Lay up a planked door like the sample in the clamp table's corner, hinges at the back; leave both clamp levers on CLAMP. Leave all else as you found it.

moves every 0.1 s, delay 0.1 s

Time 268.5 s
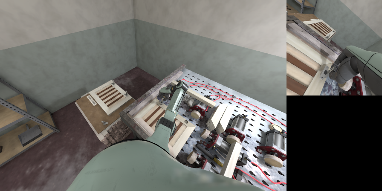C550 R548683395500600500430500571004t520538648i522568650m508554576r486552567e530635303 E485550

hold
hold
hold
hold
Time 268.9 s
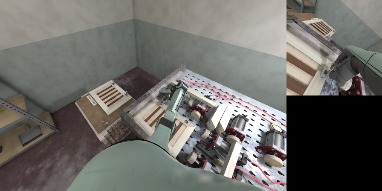C550 R548683395500600500430500571004t520538648i522568650m508554576r486552567e530636303 E485550

R500501499501500501500
R500503499502499503500
R501505499503499504500
R502505499504500504500
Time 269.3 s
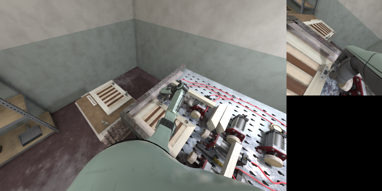C550 R548685395497600503429495571004t520538648i522568650m508554576r486552567e531636302 E485550

R501505499504500504500
R501505498504500504500
R501506498504500503500
R501506499503500503500
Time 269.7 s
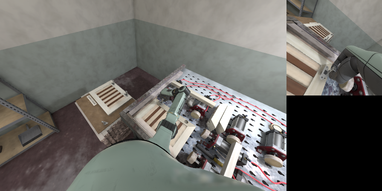C550 R548687395491599509430487570004t520538648i522568650m508554576r486552567e532637300 E485550

R501504500502500502500
R501503500501500501500
R501503498
hold
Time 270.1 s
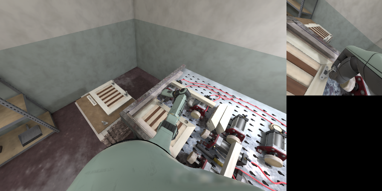C550 R548689395489599511430484570004t520538648i522568650m508554576r486552567e532638299 E485550

R501500499499500499500
R500500500498500497500
R497501502496500495500
R496501504494500495500
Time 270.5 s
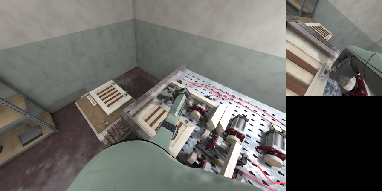C550 R548689395493599508430489570004t520538648i522569650m508554576r486552567e531637300 E485550

R496501505494500495500
R496502503496500495500
R497503502497500496500
R498504501
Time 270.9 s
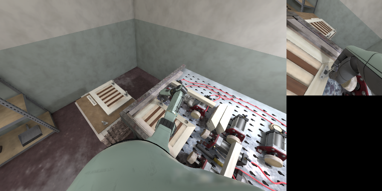C550 R547690396499600501429499571004t520538648i522568650m508554576r486552567e530636303 E485550

R499504501
R500504500
hold
hold
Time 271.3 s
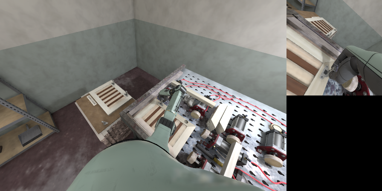C550 R547692396500600500429500571004t520538648i522568650m508554576r486552567e529635304 E485550

hold
R500502500500499500500t501506499i501495499
R500502500500498500500t500501500i500499500
Rt500499500i500501500
R499501500499501500500
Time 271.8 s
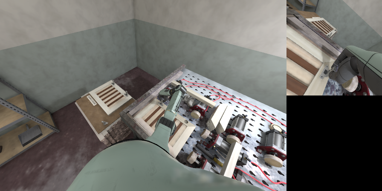C550 R547692397500600501428499569005t520537649i522569651m508554576r486552567e530635304 E485550

R499497500499502500500t500499500i500501500
R500492500500501500500i500501500
R500485500t500496500i499505500
R500480499t500492500i498511500m500499506r500498505
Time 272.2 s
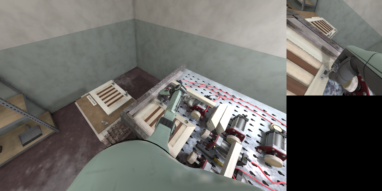C550 R547690396500600500429500571007t520536649i522570651m508554576r486552567e530635304 E485550

R500483500t500490500i498513499m500499505r500496508
R500489500t500492500i499511499m500499509r500497508
Rt500496500m500500505r500499507
Rt500499500m500501504
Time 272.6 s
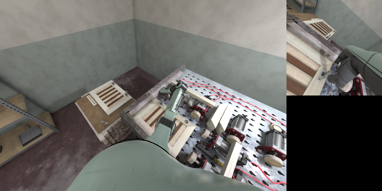C550 R547683396500600500429500571024t520525649i520585650m508552584r486548575e530635304 E485550

R500500500t500501500m500500503r500500503
Rm500500503
R500499500
R498494500500499500500t500501500m500500502
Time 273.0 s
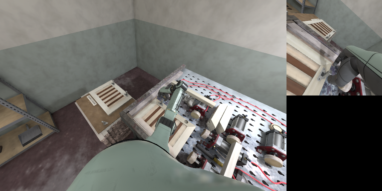C550 R547683396500600500429500571025t520526649i520586650m508553588r486548579e530635304 E485550

R492489499501497499500
R476490498502491499500
R458496496502484498500
R447500495503479498500
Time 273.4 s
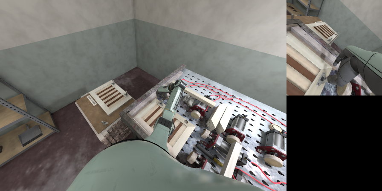C550 R536679396502600503420500560024t520527649i520586650m508552589r486548579e525637304 E485550

R442503493503476498500
R441503492504476498500
R441504490504476499500
R441504488504476500500
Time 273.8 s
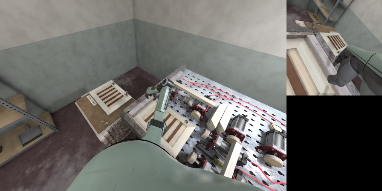C550 R511681393503599510404500527024t520527649i520586650m508552589r486548579e514641304 E485550

R442504487504476500500
R442504486504476500500
R443505485504477501500
R444504485504477501500
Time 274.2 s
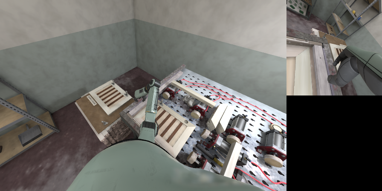C550 R485683387499598517400501491024t520527649i520586650m508552589r486548579e503644302 E485550

R444503485503476502500
R444504483503476502500
R445505481504477502500
R446505479504477503500
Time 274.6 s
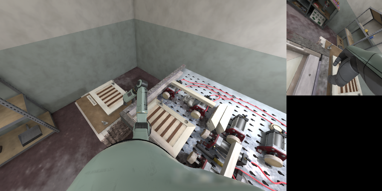C550 R459684380490597521410501456024t520527649i520586650m508552589r486548579e493645301 E485550

R446504478503477503500
R447507476503476503500
R449511475503476504500
R451514474502477504500
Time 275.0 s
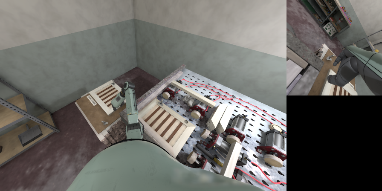C550 R438687371480596521429501430024t520527649i520586650m508552589r486548579e485645301 E485550

R452515473502477504500
R452516472502477505500
R453516473502477505500
R456514476501479504500
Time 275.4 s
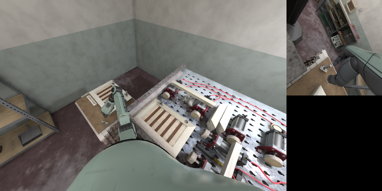C550 R413695357466593514463500407024t520527649i520586650m508552589r486548579e471643300 E485550

R461512479501481504500
R473509484501486503500
R484505490500492502500
R493501496
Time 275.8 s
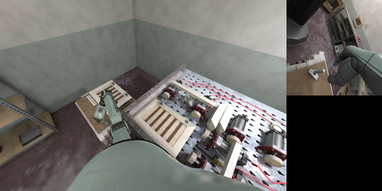C550 R400699349460592506484500401024t520527649i520586650m508552589r486548579e463639301 E485550

hold
R500500500500500500500
hold
hold
R501500500
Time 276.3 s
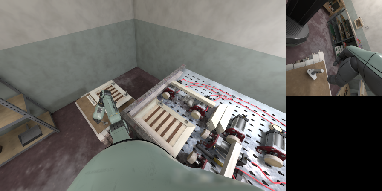C550 R399699349460591506484500401024t520527649i520586650m508552589r486548579e463639301 E485550

hold
hold
R503507500
R505515501500501500500
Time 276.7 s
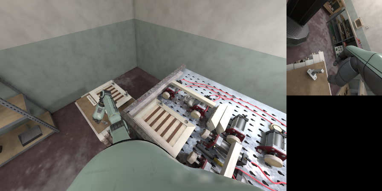C550 R400700349460591506484500401024t520527649i520586650m508552589r486548579e463639301 E485550

R507523501
R507526501500501500500
R503525501
R498521501t500502500
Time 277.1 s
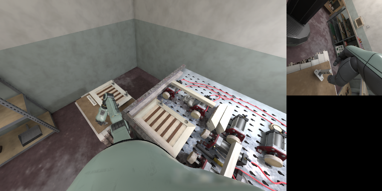C550 R402711350460591506483499401024t520527649i520586650m508552589r486548579e463638303 E485550

R496516501t500505500i500496500
R495512501
R497507500t500504500i500496500
R499502500t500504500i500496500
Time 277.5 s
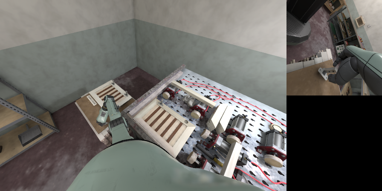C550 R400717350460591506483500401017t520532649i520583650m508552589r486548579e462635305 E485550

Ri500496500
Rt499504500i500496500
Rt499504500i500496500
Rt500504500i501496500
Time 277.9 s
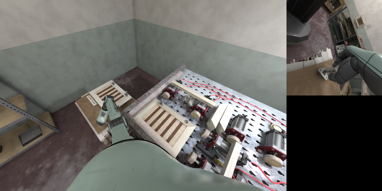C550 R400717350460591507483500401010t519536649i520578650m508552589r486548579e461635305 E485550

Rt500504500i500496500
Rt500504500i500496500
Rt500504500i500496500
Rt500504500i500496500
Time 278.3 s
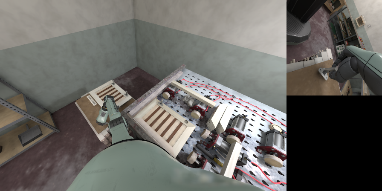C550 R400717350460591507483500401003t519541649i521573650m508553589r486548579e461635305 E485550

Rt500505500i501496500
Rt500501500i500499500
Rt501505498i501495498m500500499r500500499
Rt501508497i501492497m500499496r500500496
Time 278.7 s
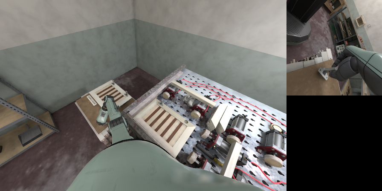C550 R400717350460591507483500401001t519542649i521571650m508553589r486548579e461635305 E485550

Rt501510497i501491497
Rt501510497m500500496r500500496
Rm500500496r500500497
Rm500500496r500501497
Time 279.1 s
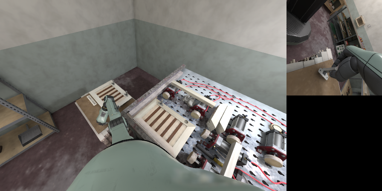C550 R400717350460591507483500401000t519543648i521571650m508552584r486548574e461635305 E485550

Ri501491497m500500496r500501497
hold
R500498500m500500496r500501497
R501492500
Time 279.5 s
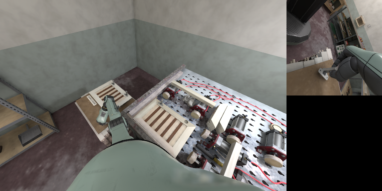C550 R400716350460591507483500401000t519543648i521571650m508552579r486550571e461635305 E485550

R502485500500501500500m500501497r500501497
R507480499500504500500
R512477499500507500500
R517477499500509500500
